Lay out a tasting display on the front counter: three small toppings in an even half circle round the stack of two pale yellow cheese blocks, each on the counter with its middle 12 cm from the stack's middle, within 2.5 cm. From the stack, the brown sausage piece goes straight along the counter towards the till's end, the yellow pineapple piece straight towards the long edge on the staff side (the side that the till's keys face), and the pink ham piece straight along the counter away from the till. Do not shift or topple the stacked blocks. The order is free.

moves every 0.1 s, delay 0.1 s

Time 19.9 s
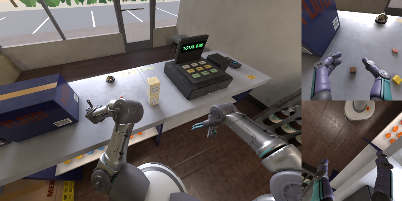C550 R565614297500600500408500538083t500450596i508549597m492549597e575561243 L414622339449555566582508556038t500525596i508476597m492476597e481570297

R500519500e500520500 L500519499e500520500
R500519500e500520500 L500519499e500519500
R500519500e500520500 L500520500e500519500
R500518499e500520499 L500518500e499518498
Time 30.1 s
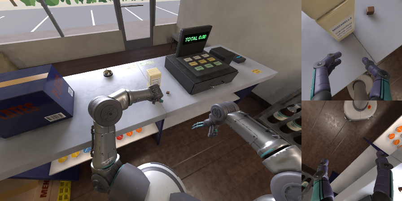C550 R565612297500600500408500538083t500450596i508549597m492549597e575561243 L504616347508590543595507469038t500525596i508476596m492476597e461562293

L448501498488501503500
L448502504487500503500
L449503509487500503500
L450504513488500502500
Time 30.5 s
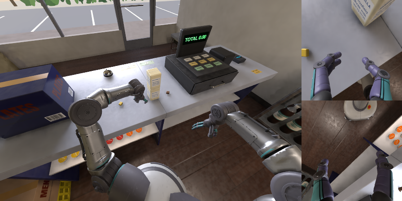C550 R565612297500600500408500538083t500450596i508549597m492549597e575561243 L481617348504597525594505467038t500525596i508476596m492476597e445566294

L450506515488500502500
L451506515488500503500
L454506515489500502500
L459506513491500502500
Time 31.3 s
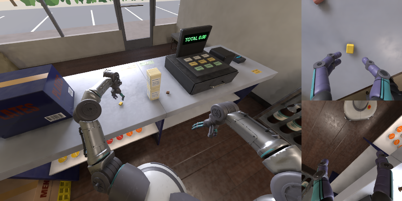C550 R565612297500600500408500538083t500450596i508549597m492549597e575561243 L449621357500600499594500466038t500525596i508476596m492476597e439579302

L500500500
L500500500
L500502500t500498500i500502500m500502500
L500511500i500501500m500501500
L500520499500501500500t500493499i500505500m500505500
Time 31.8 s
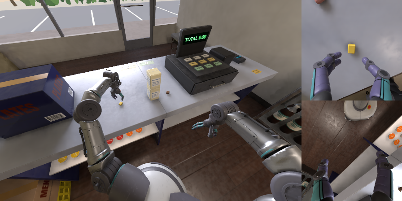C550 R565612297500600500408500538083t500450596i508549597m492549597e575561243 L449622357500600500594500466036t500524596i508477597m492476597e439580302

L500523499500502500500t500499500i500501500m500501500
L500521499t500497500i500502500m500502500e499504502
L500516500t500501500m500501500
L500510500
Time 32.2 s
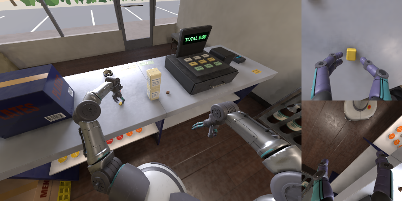C550 R565612297500600500408500538083t500450596i508549597m492549597e575561243 L449631357500600499593500464031t500521596i508479597m492478597e438582303

L500505500
hold
L500500499
hold
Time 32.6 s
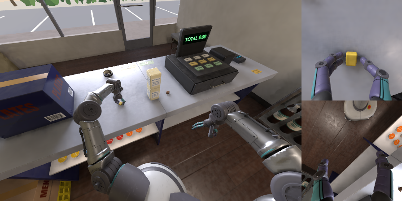C550 R565612297500600500408500538083t500450596i508549597m492549597e575561243 L449633357500600500593500464031t500521596i508480597m492479597e437582303

hold
L500500500t500499500i500501500m500502500
L500501500t500495500i500505500m500505500
Lt500492500i500508500m500509500
Lt500492500i500508500
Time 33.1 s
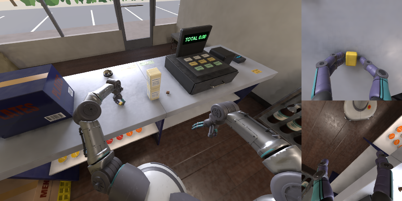C550 R565612297500600500408500538083t500450596i508549597m492549597e575561243 L449634357500600500593500464024t500518596i508483597m492482597e437582303

Lt500495499i500504499m500505499
Lt500490496i500508497m500508497
Lt500485493i500512495m500512495
L500499500t500485493m500512496
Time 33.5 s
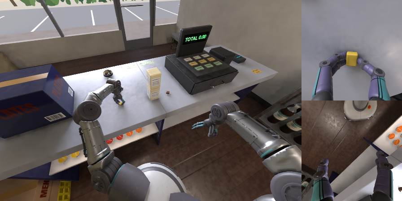C550 R565612297500600500408500538083t500450596i508549597m492549597e575561243 L449634357500600500593500464016t500513595i508487596m492487596e437582303

L500495500i500512496
L500490500
L500484500
L500482500
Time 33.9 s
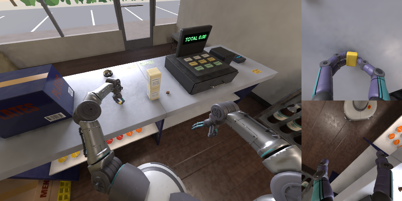C550 R565612297500600500408500538083t500450596i508549597m492549597e575561243 L449630357500600500593500464015t500513595i508487596m492487596e438581303

L500488500
hold
hold
hold
L509497496500501500500
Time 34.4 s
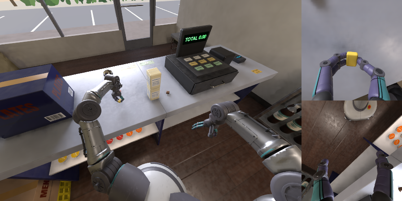C550 R565612297500600500408500538083t500450596i508549597m492549597e575561243 L449627357500600500593500464015t500513595i508487596m492487596e438580302

L519495492500503500500
L528494488500504501500
L535493485500504501500
L541493482500505500500
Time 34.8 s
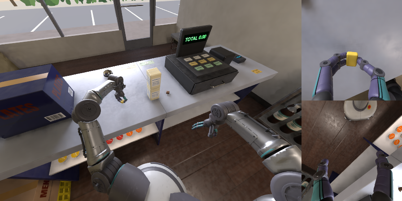C550 R565612297500600500408500538083t500450596i508549597m492549597e575561243 L458625353499600500592501460015t500513595i508487596m492487596e440576301

L544495479501505500500
L546496477501505501500e518483495
L546496478501505501500e522484496
L547498481501505500500e525489498
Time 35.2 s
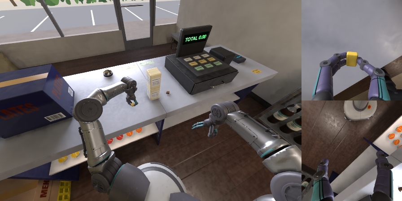C550 R565612297500600500408500538083t500450596i508549597m492549597e575561243 L478623344498600501588502453015t500513595i508487596m492487596e448570299

L548500485501505500500
L549502494501504500500
L549505504500503499500
L546509511499502499500
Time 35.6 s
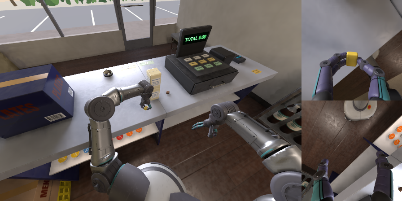C550 R565612297500600500408500538083t500450596i508549597m492549597e575561243 L499623339498600503585503447015t500513595i508487596m492487596e463570301

L541512515499501499500
L531515515499501499500
L522518512498500499500
L512516507
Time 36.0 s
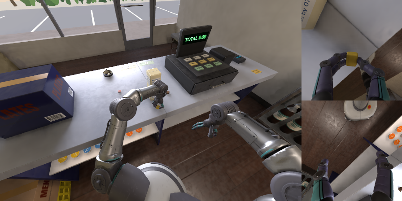C550 R565612297500600500408500538083t500450596i508549597m492549597e575561243 L515629345499600500584501446015t500513595i508487596m492487596e478581306

L504513503
L501507501500500499500
hold
hold
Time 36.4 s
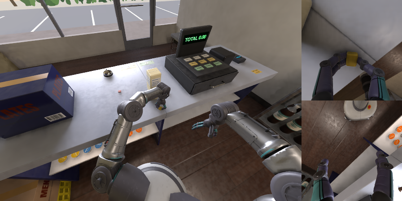C550 R565612297500600500408500538083t500450596i508549597m492549597e575561243 L518634347500600499584500446015t500513595i508487596m492487596e479583307

hold
Lt500493497i500506498m500506498
Lt500499500i500501500m500501500
Lt500501500i500499500m500499500
hold
Lt500500499i500499500m500499500
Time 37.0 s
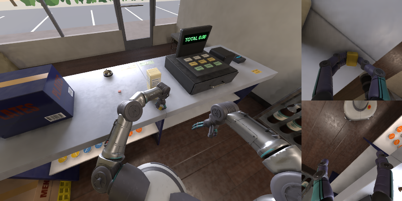C550 R565612297500600500408500538083t500450596i508549597m492549597e575561243 L518634347500600499584500446018t500515595i508486596m492486596e479583307

Lt500501500i500499500m500499500
Lt500503500i500497500m500497500
Lm500497500
Lt500501500
